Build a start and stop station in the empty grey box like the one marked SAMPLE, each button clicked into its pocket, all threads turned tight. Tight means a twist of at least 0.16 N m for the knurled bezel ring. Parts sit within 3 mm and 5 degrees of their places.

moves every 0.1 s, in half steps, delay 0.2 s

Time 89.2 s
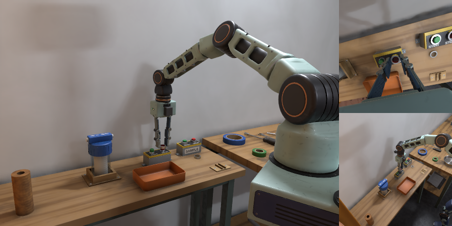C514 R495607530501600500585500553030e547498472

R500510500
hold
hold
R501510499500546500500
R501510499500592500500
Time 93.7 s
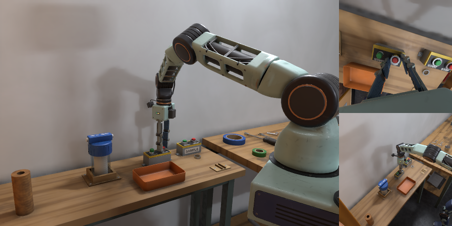C514 R495608530500600500526500597038e516501453

R500500500500392500500
R500500500500392500500
R500500500500392500500
R500498500500392500500
R500500500500392500500
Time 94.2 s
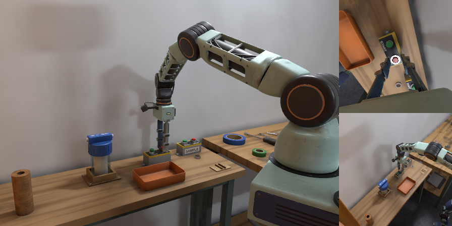C514 R495608530500600500439501579038e520499456

R500502500500392500500
R500500500499392501500
R500498500499390501500
R500500500500392500500
R499500499500390500500
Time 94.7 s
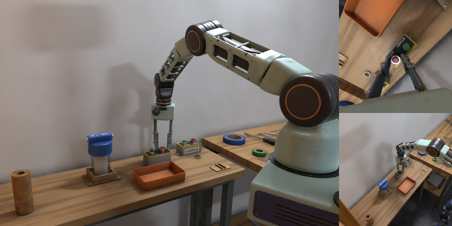C514 R495608530500600499401500488038e526496460

R500500500500392500500
R500500500500394500500
R500500500500390500500
R500500500499392501500
R500500500499394501500
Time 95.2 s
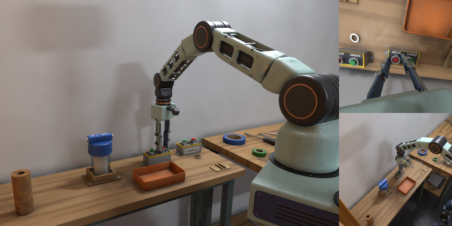C514 R495608530501600500460500408038e532495463

R500502500500392500500
R500500500500392500500
R499500499500392500500
R500500500501392501500
R500500500500394500500
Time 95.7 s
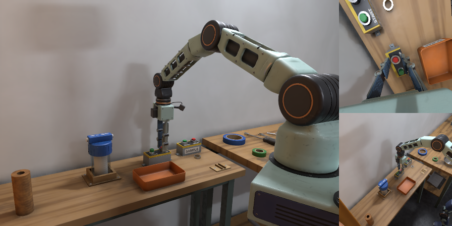C514 R495608530501600500558499418038e539496467

R500500500500390500500
R500502500499392501500
R500500500499390501500
R500500500501392501500
R500500500501400501500
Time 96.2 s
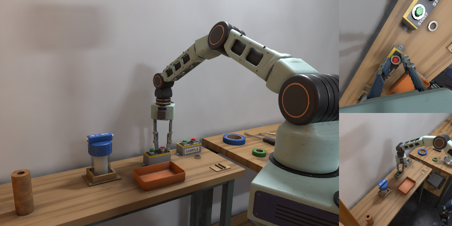C514 R495608530500600499598500518038e545498471

R500500500500438500500
hold
R500500500500498500500
hold
hold
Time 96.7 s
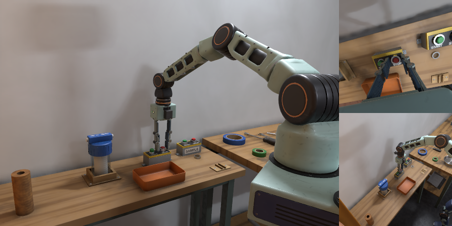C514 R495608530500600500585500553038e547499472

hold
R501498499
R501498499500500500483
R501498499
hold
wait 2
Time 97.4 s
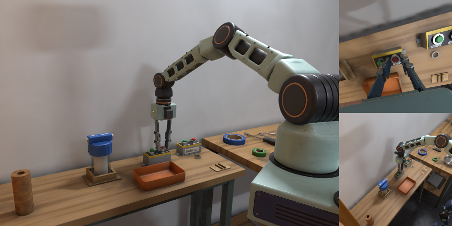C514 R496608530500600500585500553031e548498472

hold
R500500500500506500500
R500500500500544500500
R500500500500582500500
R500500500500598500500
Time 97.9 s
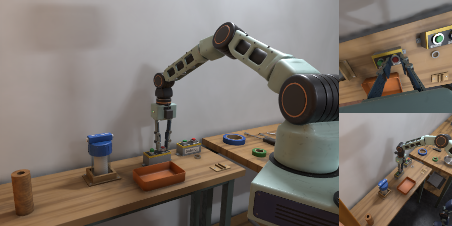C514 R496608530500600500588500547031e547498471

R500500500500604500500
R500500500500602500500
R500500500499602499500
R501500501499604499500
R501500501500604497500
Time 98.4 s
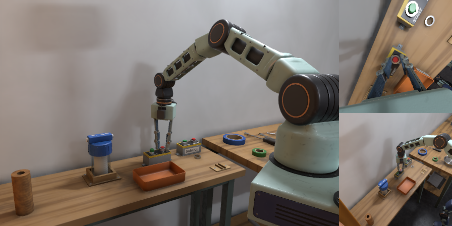C514 R495608530499600500586500448031e542496468

R503500500500604497500
R501500499500602500500
R501500499500602500500
R500500500499602499500
R500500500499604499500
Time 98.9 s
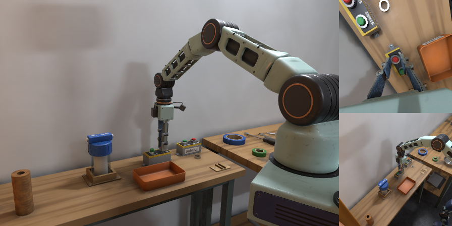C514 R496608530499600500514500401031e536494465

R500500500499602499500
R501500499499602499500
R500500500500600500500
R501500499501604499500
R500500500499604499500
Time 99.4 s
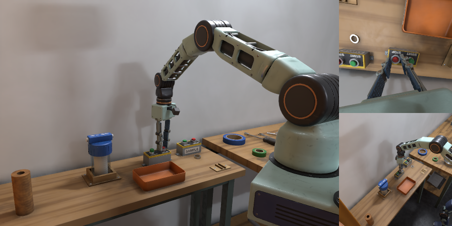C514 R496608530500600500426499432031e530495462

R500502500499604499500
R500502500500602500500
R501500499501602499500
R503500500501602499500
R501502501499602499500
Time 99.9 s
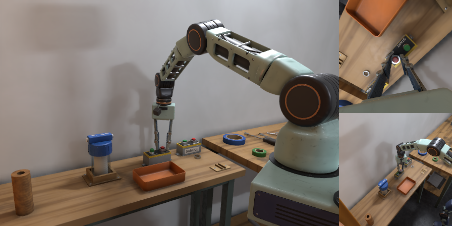C514 R495608530499600500406500534031e524496458

R501500501499604499500
R501500499499602499500
R501500499501604499500
R501500499501604499500e472514483
R501500499499602499500
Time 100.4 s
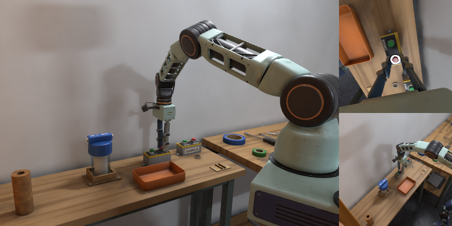C514 R495608530499600500466500594031e519499455

R500500500500602500500
R500502500500594500500
R500500500500560500500
R500500500500522497500
hold
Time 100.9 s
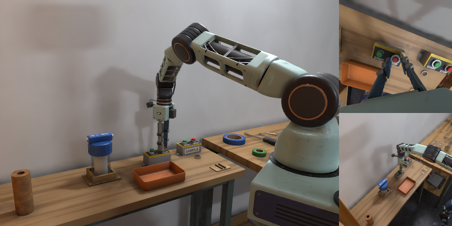C514 R495608530499600500555501583031e515502452

R501500501500500500500
hold
R501500501500500500510
R500500500501500499507
hold
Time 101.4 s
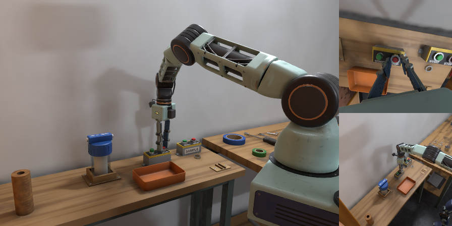C514 R496608530500600499557501582032e515502452

hold
R500500500500492500500
R500500500500456500500
R500500500500418500500
R500500500500398500500
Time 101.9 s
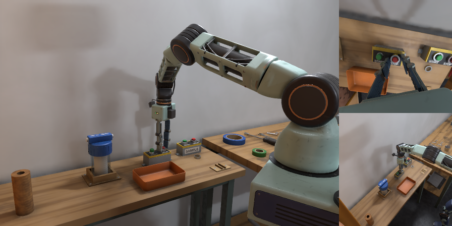C514 R496608530500600500545500589038e515501452

R500500500500396500500
R500500500500396500500
R500500500500398500500
R500498500500396500500
R500500500500396500500
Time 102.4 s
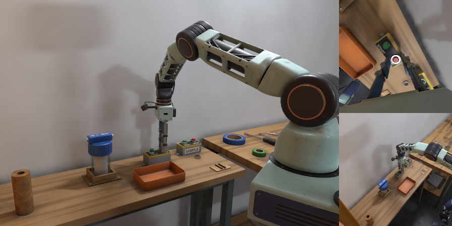C514 R496608530500600500451500587038e520498455

R500500500500394500500
R500500500500396500500
R500500500500398500500
R500500500500396500500
R500500500499396499500
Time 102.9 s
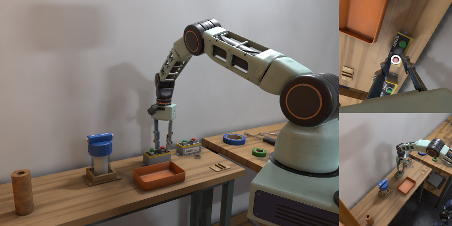C514 R496608530500600500400500508038e525496459

R500500500499396499500
R500500500500394500500
R500500500500396500500
R500500500500398500500
R499500501499398501500e517502511
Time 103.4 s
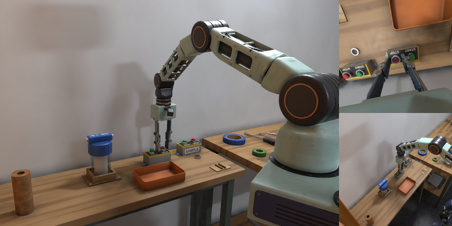C514 R496608530500600500439500420038e531495462

R499498501499396501500
R500500500500398500500
R501500499500398500500
R500500497500396500500
R500500500500396500500
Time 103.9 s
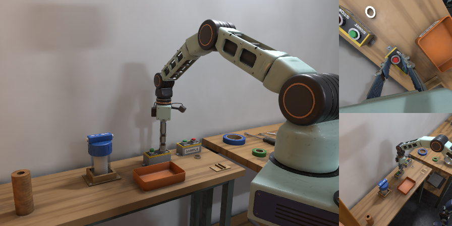C514 R496608530500600500522500403038e537495466

R500500500500396500500
R500500500501396501500
R500502500500396500500
R500500500500396500500
R500500500500398500500
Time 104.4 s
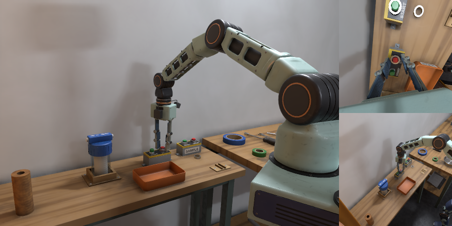C514 R496608530500600500597500475038e543496469

R500500500500398500500
R499500501500406500500
R500500500500438500500
hold
R500500500
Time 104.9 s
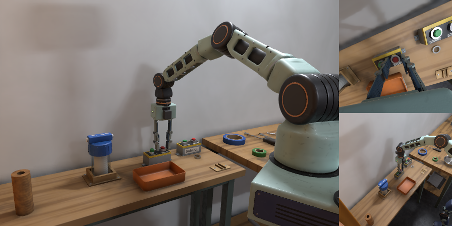C514 R496608530501600500583500556038e547498472

hold
hold
hold
R500500500499500501500
R501500501499500501483
hold
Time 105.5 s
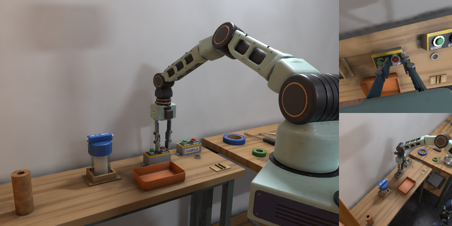C514 R496608530500600500582500557038e547498472

hold
hold
hold
hold
R499500499500506500500
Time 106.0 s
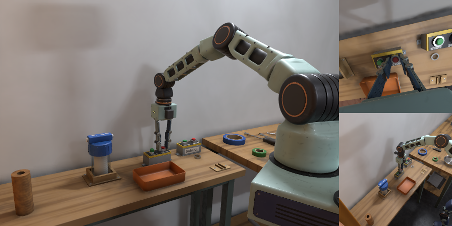C514 R496608530500600499583500556030e548498472

R499502499500542500500
R500502500500582500500
R500502500500600500500
R500502500500602500500
R499502501500604500500
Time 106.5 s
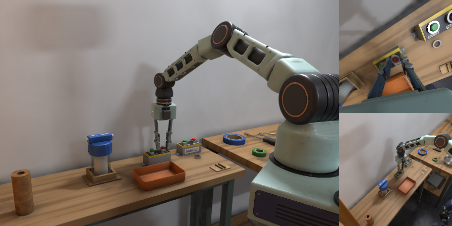C514 R496608530500600500600500509030e545497470

R499502501500604500500
R499502501500604500500
R499502501500604500500
R499502501500604500500
R501502501500604500500
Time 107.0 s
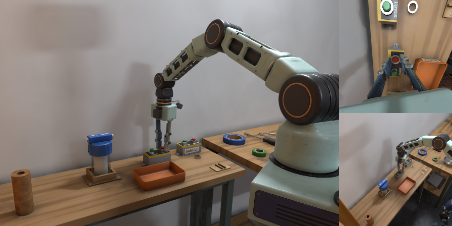C514 R496608530499600500555500416030e539495467

R501502501500602500500
R501502501499602499500
R501502501499604499500
R500502500500602497500
R501502501500602497500
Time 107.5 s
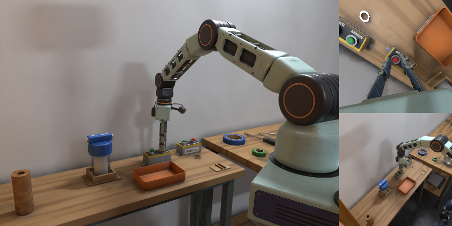C514 R495608530499600499461499408030e534495464

R501502501501602499500
R501502501501602499500
R503502500499604499500
R501502501499602499500
R503502500500604497500
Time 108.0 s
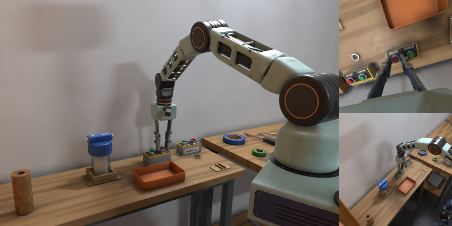C514 R495608530499600499402499481030e528496461

R501502499500602497500
R501502499500604497500
R503502500499602499500
R503502500499602499500
R501502499499602499500
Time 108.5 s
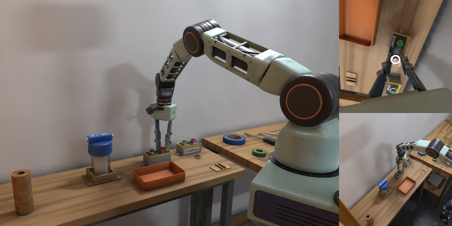C514 R496608530499600500423500564030e522497457

R500502500500602497500
R500502500500602497500
R500502500500604500500
R500502500500602500500
R500502500500596500500
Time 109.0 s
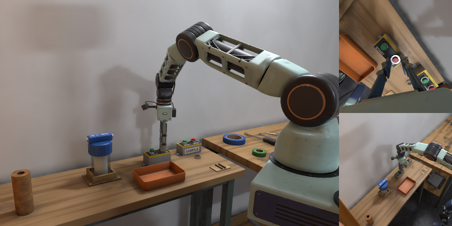C514 R496608530499600499509501600030e517500454

R500502500501558499500
R500502500501522499500
hold
hold
R500502503500498500510
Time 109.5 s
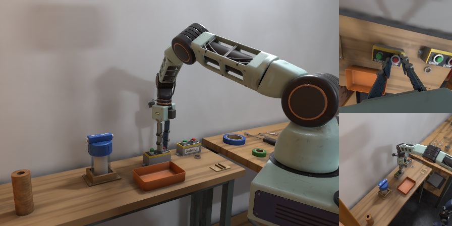C514 R496608530500600500553500585030e515501453

R500502503500498500507
hold
R499500499
R499500499500492500500
R500500500500458500500
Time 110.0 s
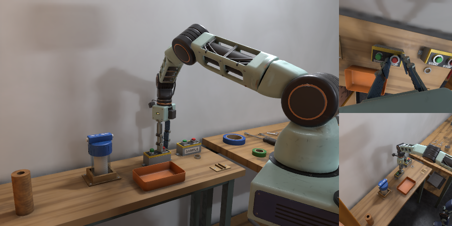C514 R496609530500600500552500585037e515502453

R500498500500420500500e507494504
R500498500500402500500
R500500500500400500500
R499500501501398501500
R500500500500398500500
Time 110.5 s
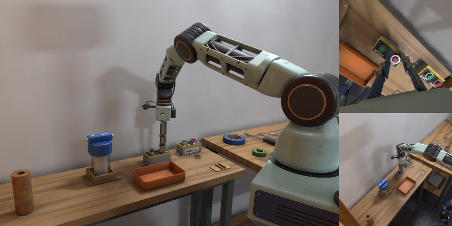C514 R496609530500600500487500599037e518500455

R500500500500398500500
R500500500500400500500
R500500500500400500500
R500500500500400500500
R500500500501400501500
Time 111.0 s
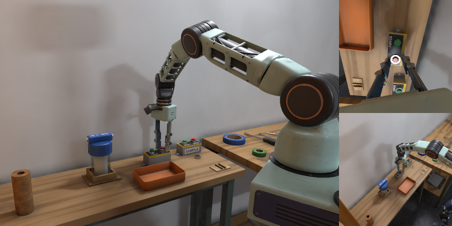C514 R496609530500600500407500536037e523497458

R500500500501400501500
R500498500500400500500
R500500500500406500500
R500500500500442500500
R500500500500478500500
